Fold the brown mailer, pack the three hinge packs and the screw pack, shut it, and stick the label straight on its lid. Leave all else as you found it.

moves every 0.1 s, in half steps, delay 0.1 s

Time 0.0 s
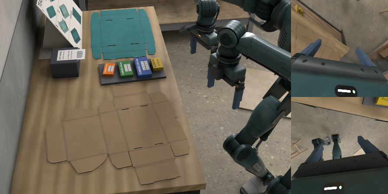C540 R554713560500600500450500586110e550670635 L558692482499600500551500414110e621655443

hold
R500494500 L500494500
R500480500e500482500 L500480500e500482500
R500466500e500464500 L500466500e500466500
R500462500e500458500 L500462500e500460500
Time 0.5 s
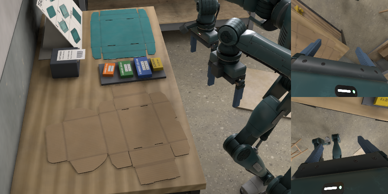C540 R554710560500600499450500586110e550669635 L558689482499600500551500414110e621653443

R500472500e500468500 L500472500e500468500
R500486500 L500486500
hold
hold
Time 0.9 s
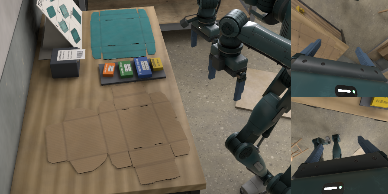C540 R554706560500600500450500586110e550662635 L558684482499600500551500414110e621647443

L500498500
hold
hold
B506501492
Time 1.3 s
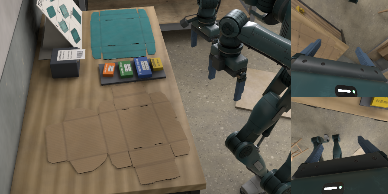C540 R554705560500600500450500586110e550662635 L558684482499600500551500414110e621647443

B518504478
B532506461
B544507448
B553508438
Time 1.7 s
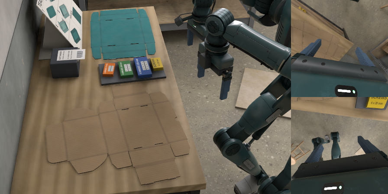C540 R548705562499600500457500590110e550662637 L546684484499600500543500410110e609647441

B557509432
B557509431
B553508436
B546507445
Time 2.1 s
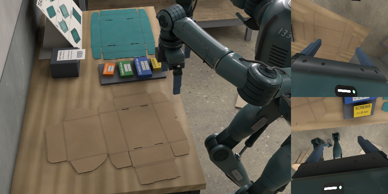C540 R532705569500600500476500597110e550662642 L514684493500600500525500403110e569647438

B536506457
B523504472
B509502488
hold
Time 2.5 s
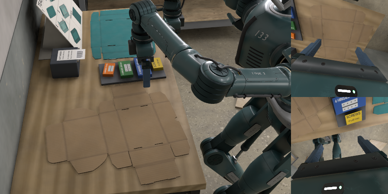C540 R524706575500600500487500599110e550662645 L497684501500600500513500401110e541647441

hold
hold
hold
hold
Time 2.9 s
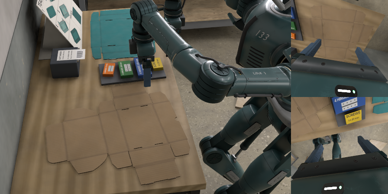C540 R524705575500600500487500599110e550662645 L498684501500600500514500401110e541647441

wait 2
R499502496500502500500
R499504492501506502500
R499504485501510504500
R499506477501514504500
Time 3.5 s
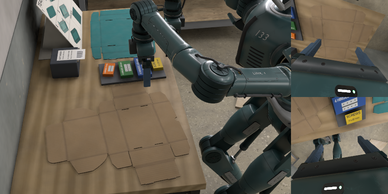C540 R524706574499600500489500599110e549662644 L498684501499600500513500401110e541647441

R499510471499518504500
R501512466500522506500e477490482
R502512461500526506500e474484477
R503512457499528509500
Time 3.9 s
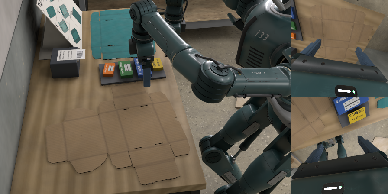C540 R524708568496600500502500600110e545662641 L498684501499600500514500401110e541647441

R506516454497530509500
R510518448495534510500e465492463
R512518448494536508500e465484457
R515518444492536509500e465482452
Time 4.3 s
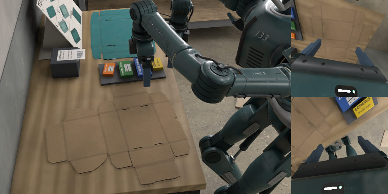C540 R526711558489599500525502597110e538660633 L498684501499600500513500401110e541647441

R518520446490536509500e468486447
R522520446490538509500e467484445
R527520447488538508500e469486445
R530522450485538507500e474486446
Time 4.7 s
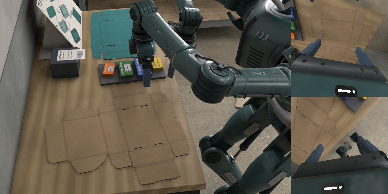C540 R530715546483598498550510586110e530656622 L498684501500600500513500401110e541647441

R531522454485536507500e476486445
R534522457487536504500e478482440
R536522461486534502500e481484443
R535522465485532501500e486484446
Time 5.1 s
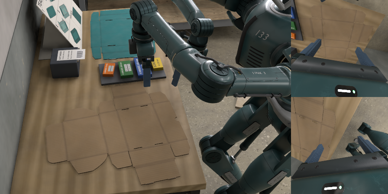C540 R537720536477597494571520568110e524653609 L498684501500600500513500401110e541647441

R537522471485530501500e488488449
R536520475487528500500e490490451
R533518479487526498500e494488456
R530518484489524497500e495488460
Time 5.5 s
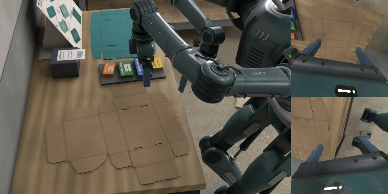C540 R545725530475596490584526548110e522650598 L498684501499600500513500401110e541647441

R530516488491520497500e496492463
R524514490492518496500e498494469
R518510492495514497500e499494473
R515508495495510497500e500494481
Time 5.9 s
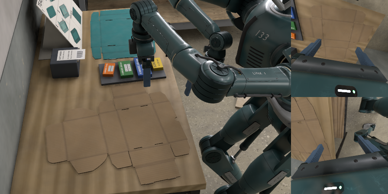C540 R551728527476596487591527532110e521648590 L498684501499600500513500401110e541647441

R512506498496508499500e498496488
R506504500e499498492
hold
hold
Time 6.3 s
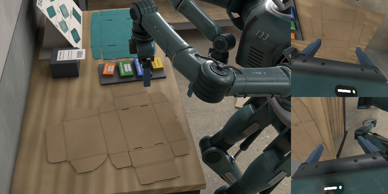C540 R553730526476596486593527525110e521647586 L498684501499600500513500401110e541647441

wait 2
L501502504502498499500
L502504514508494497500
L504508524513490496500
L506510532517486494500e498504501
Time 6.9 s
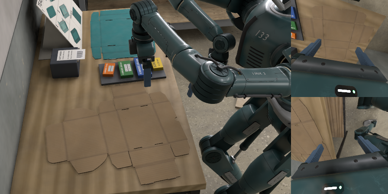C540 R553730526476596486593527526110e521647586 L498685502500600503516503401110e541647441

R502500499 L507510540520482491500e499508498
L509508547525478487500e497512499
L511508558532472483500e496518499
L513506565535466480500e497520497
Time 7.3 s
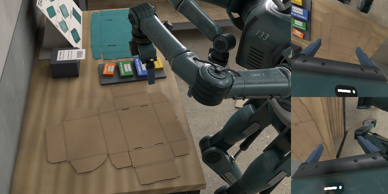C540 R553730526476596486593527526110e521647586 L500687510505598518529516406110e540649441

L513498572538462475500e497522497
L512490576542456467500e497522497
L509484579544452460500e497526497
L503476579545448451500e497530497
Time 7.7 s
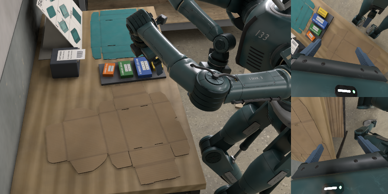C540 R554730526476596486593527526110e521647586 L503686526514587547558532425110e540654441

L497464579546444443500e496534499
L488454573548440434500e496534499
L477448564548438423500e499534496
L461444553550438414500e502536493
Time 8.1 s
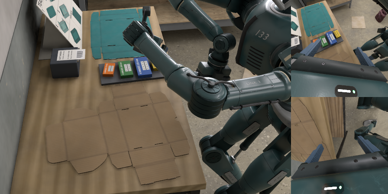C540 R553730526476596486593527526110e521647586 L502679542518558580592518466110e539660441

L446444541551438405500e497540499
L428448526550440397500e501540497
L412458508552442388500e503540497
L399474489554442383500
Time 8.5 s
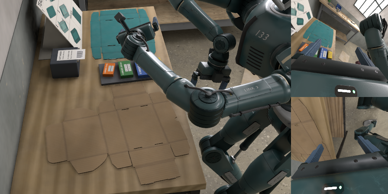C540 R554730526476596486593527526110e521647586 L491667551502516599589455506110e539668440

L389498471557444378500
L384524456562446374500
L386554443563446372500
L394584434564446369500
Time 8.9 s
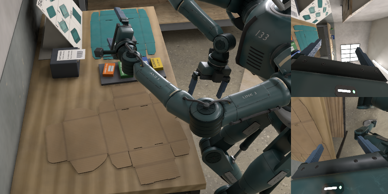C540 R554730526476596486593527526110e521647586 L468666546462490592516401496110e539677440

L409606427567444371500
L427612425574444373500e508540504
L448596431580446377500e506532506
L469576443584448384500e503522508
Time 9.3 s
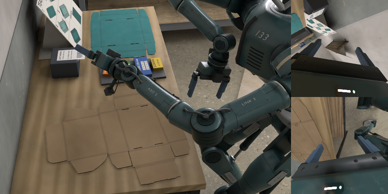C540 R553730526476596486593527526110e521647586 L449684533428503569448431449110e541685440

L491566459583450388500e501518510
L505552475581454393500e498512513
L514534485578456398500e497506516
L515530480570454405500e496504514
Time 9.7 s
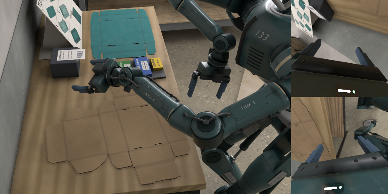C540 R553730526476596486593527526110e521647586 L444701521422537550462537415110e542689442

L512540465556450414500e497504511
L512552452544448422500e498504507
L515552449535448427500
L520550451529450434500
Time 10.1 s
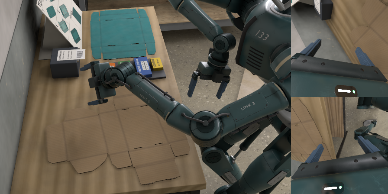C540 R553730526476596486593527526110e521647586 L447709514437562547529575441110e541690444

L526544458526452437500
L529540461523454442500
L531534467518456446500
L532530470515458449500
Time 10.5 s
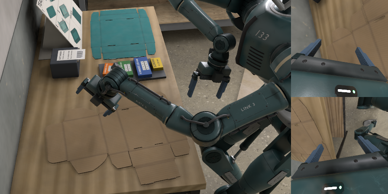C540 R553730526476596486593527526110e521647586 L453719505456579542578557475110e541691445

L532524477514462453500
L531520479512466458500
L528516482509472463500
L525512486506476468500
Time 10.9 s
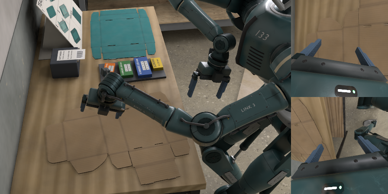C540 R553730526476596486593527526110e521647586 L459724500471587541595530502110e541692445

L522510489506478473500
L518508492505482477500
L515506493503488484500
L509504495501492489500
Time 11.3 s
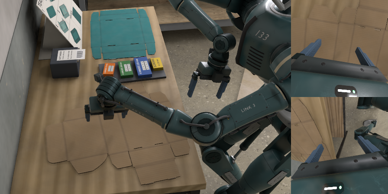C540 R553730526476596486593527526110e521647586 L464727497485589542597505522110e541692446

L506502498500496494500
L502498499501498497500
hold
L500500500
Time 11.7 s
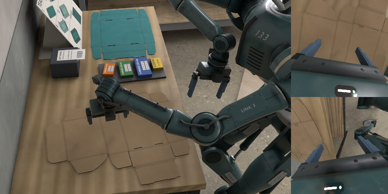C540 R553730526476596486593527526110e521647586 L466728496488590542596500526110e541692446

hold
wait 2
R500502500499500498491 L500506500500500500490
R500506500499500498478 L500510500500500500475
R498510501 L502518499
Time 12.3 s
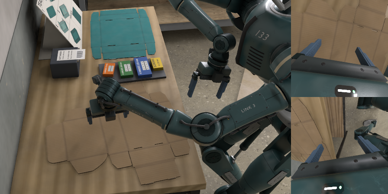C540 R554730526476596486593527526106e521647586 L466728496488590543596500527106e541692446

R500512500500500500478 L502524499498500501483
R500510500 L500546500
R500510500501500502482 L500562500
R500512500 L500556500
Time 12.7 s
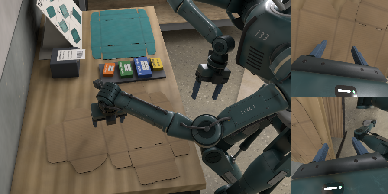C540 R553732526476596486593527526075e520649586 L466734496488590542596500527080e542695446

R500512500500500500482 L500536500
R500512500 L500522500
R501512502500500500482 L502516499
R498512501
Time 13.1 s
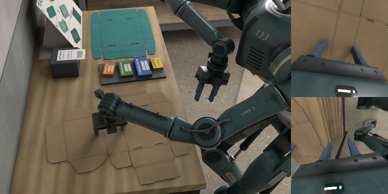C540 R553735526476596486593527526048e520651585 L466742496488590542596501526080e543698448

R498512501500500500481 L502516499
R500512500
R498510501500500500483
R498510501
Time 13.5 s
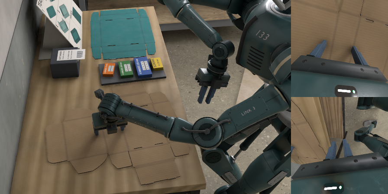C540 R554737526476596486593527525021e519653584 L466742496488590542596501526080e543698448

R498512501501500497488
R500510500
R498508501
hold
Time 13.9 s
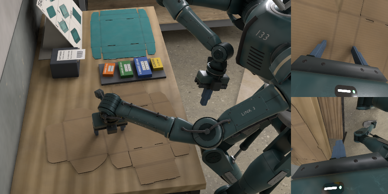C540 R554739527477596486593526526000e519655584 L466742496488590542596501526080e543698448

hold
hold
R499500498e501484491
Re504468482
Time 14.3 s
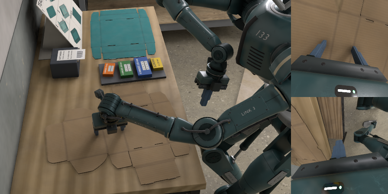C540 R554740527477596486593526526000e519655584 L466742496488590542596501526080e543698448

Re508460479
R498502501499500503500e509468476
R496512501498500507500e503492476 L502518499
R496522499496500512500e499516471 L504520501
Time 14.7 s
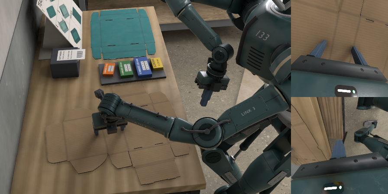C540 R553740527475596486593528526000e520649580 L466742496488590542596501526080e543698448

R496530499496500518500 L515520501
R496532499496500518500 L528520503
R497528499497500516500 L542520505
R497520499496500514500 L551520507
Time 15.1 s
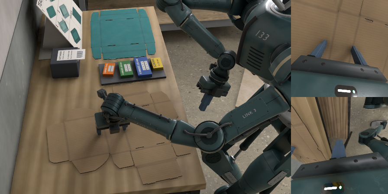C540 R553747526464592483589539524000e520654572 L469742497487590542596501527078e545700446

R497510499 L552520506
L554520505
L552520506
R500500500 L552520506
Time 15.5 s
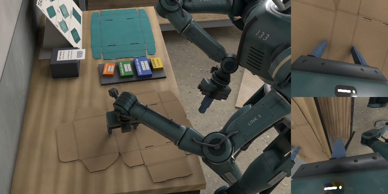C540 R552749526460590482587544523000e520659569 L478742498487590542596501527078e550705439

L552520506
L554520505e527516472
L553518508
L548518505
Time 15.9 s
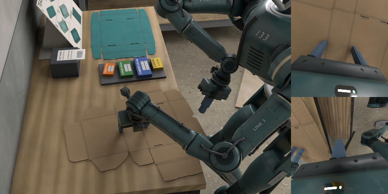C540 R553749526460590482587544524000e520659569 L488742499487590543596501527078e555708434

L531520505
hold
L509518501
hold
hold
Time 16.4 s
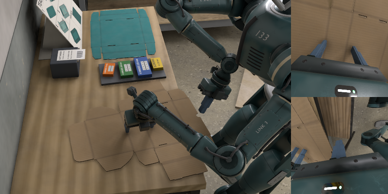C540 R553748526460590482587544524000e520659569 L492742499487590543596501527079e557709431

R488504502500498500500
R474506504500496500500
R464504506500496500500
R464496506499494498500
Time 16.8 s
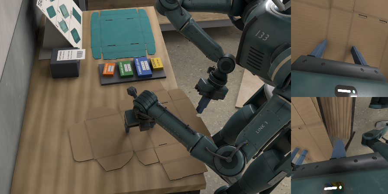C540 R549749527460590481586544525000e519658571 L492742499487590543596501527079e557709431

R469472502496494493500e504448551
R474448498493496485500e513426565
R468440492494496477500
R458444487496496470500
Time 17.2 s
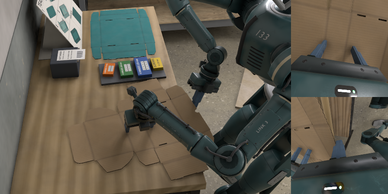C540 R545742528469592477589536528000e521648582 L492742499487590543596501527078e557709431

R445452480497498465500e528448573
R440462478497500465500e518482561
R434478480498500467500
R432492480499500471500
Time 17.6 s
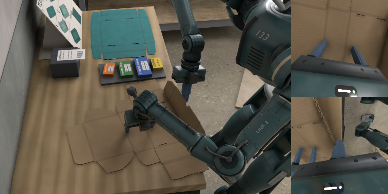C540 R536734525491597476594516530000e526636597 L492742499487590543596501527078e557709431

R433506482501500479500
R433516482502502487500
R443522485
R454526488502500499500
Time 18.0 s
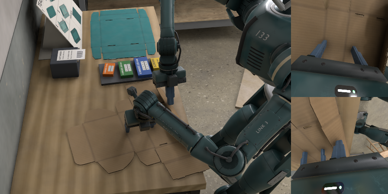C540 R522734520508597476596499530000e524643599 L492742499487590543596501527079e558709431

R466528492
R475536495 L505518503499502498500
R482540497
R485544499
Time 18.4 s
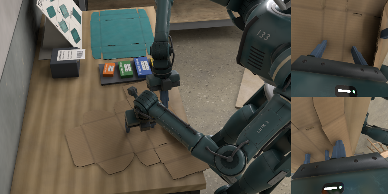C540 R518737519509597477595498530000e522647597 L492742499487590543596501527078e558709431

hold
R487540500
hold
hold
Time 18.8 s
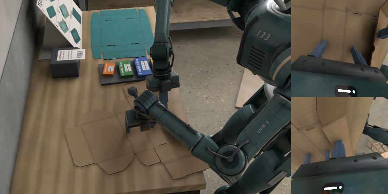C540 R518738518508597477595499530000e522648597 L492742499487590543596501527078e558709431

hold
hold
hold
hold
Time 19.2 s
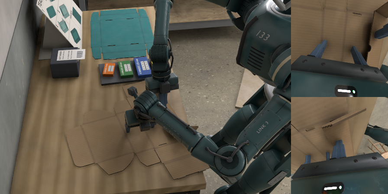C540 R517740518508597477595499530000e521649596 L492742499488590543596501527078e558709431

hold
hold
hold
R497498509500492500500
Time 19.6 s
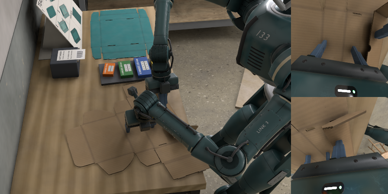C540 R517740518508597476595500530000e521649596 L492742499488590543596501527078e558709431

R503476516500486500500e508482518
R524464528502490499500
R548466537501494502500
R556492549498498507500
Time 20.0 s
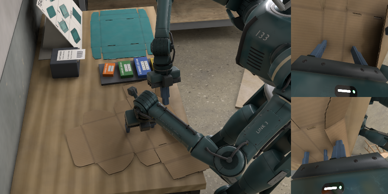C540 R520734522509597477593500536000e523646600 L492742499488590543596501527078e558709431

R550518557496500512500e521492556
R542534564494500519500e519532576
R528538567491498524500e526568597
R502534571491498524500e542586608
